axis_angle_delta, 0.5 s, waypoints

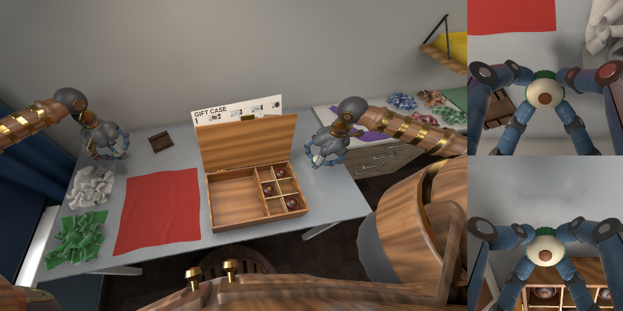R 462 -463 138, 1 -3 -100, -70 71 -3, 44, tips 0 -30 179, 31 0 178, 0 33 179, -33 0 179. L 662 397 145, 1 1 -100, -70 71 0, 45, tips 0 32 179, 32 0 179, 0 -32 179, -32 0 178. Base. Camera 106 -14 810, 55 -11 -83, -19 -98 0

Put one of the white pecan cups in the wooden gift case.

right position: -5.9 10.4 0.7; rotation: -0.88 0.46 -0.12 0.9; gripper: 3.0; thumb: 0.0 0.9 -0.4; index: -1.1 -0.1 -0.4; middle: 0.0 -1.3 -0.5; ring: 1.2 0.0 -0.6
left position: -14.1 -13.9 1.3; rotation: -0.50 0.85 -0.15 0.6; gripper: 3.0; thumb: 0.0 -0.8 -0.4; index: -1.1 0.1 -0.5; middle: 0.0 1.2 -0.5; ring: 1.1 0.0 -0.4
base: 0.0 0.0 0.0
